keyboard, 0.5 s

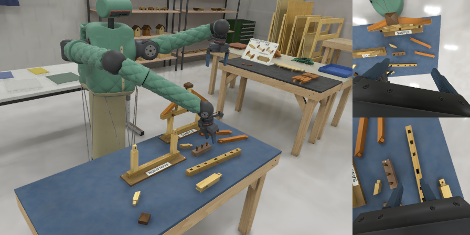R 248 746 1289, 28 93 22, 61 0 -79, 44. L 270 398 1577, 0 100 0, 92 0 40, 110. Base. Camera 1651, 3 44 90, 100 -8 0

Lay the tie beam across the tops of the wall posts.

R> d36 f82 s1 j1 L> w1
